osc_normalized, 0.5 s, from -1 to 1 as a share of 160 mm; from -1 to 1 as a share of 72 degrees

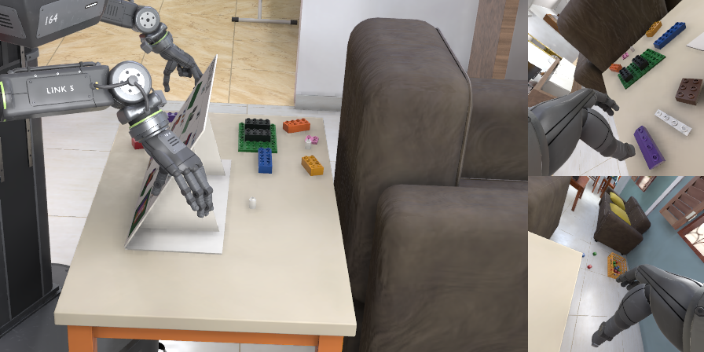R 520 -227 242, 0 0 -100, 100 0 0, 81, tips 13 -10 103, 18 89 104, 3 90 105, -11 90 102, -24 88 86. L 45 502 90, -1 0 -100, -82 -57 1, 59, tips 13 -3 104, 20 -75 105, 5 -75 105, -8 -34 55, -18 -33 50. Base. Camera 1198 -1279 923, -40 80 -45, 88 47 5

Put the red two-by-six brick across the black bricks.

[0.000, 0.000, 0.000, 0.000, 0.000, 0.000, -1.00, 0.000, 0.000, 0.000, 0.000, 0.000, 0.000, 0.000, 0.000, 0.000, 0.000, 0.000, 0.000, 0.000, 0.000, 0.000, 0.069, -0.458, -0.089, 0.003, -0.001, -0.460, -0.39, 0.000, 0.013, -0.003, 0.000, 0.000, 0.000, 0.000, 0.000, 0.000, 0.000, 0.002, 0.006, 0.000, 0.000, 0.000, 0.000, 0.000, 0.000]
